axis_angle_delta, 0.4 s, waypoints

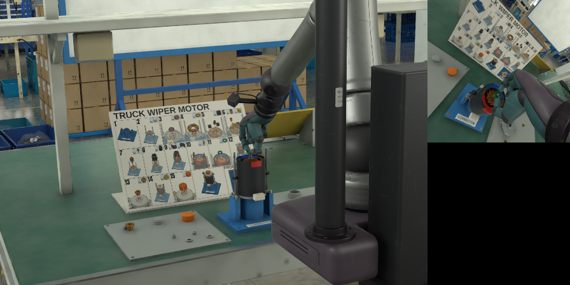R 564 15 179, 2 0 -100, 100 0 2, 8, tips 17 30 107, 18 62 109, 6 45 64, -11 42 58, -22 41 52. Base. Camera -1074 771 662, 90 -36 -24, -38 -93 -3

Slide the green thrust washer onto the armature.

position: -0.1 0.0 -0.9; gripper: 0.0; thumb: -0.1 0.2 -0.2; index: 0.1 -0.5 -0.3; middle: 0.0 0.0 0.0; ring: 0.0 0.0 0.0; little: 0.1 -0.1 0.1
base: 0.0 0.0 0.0
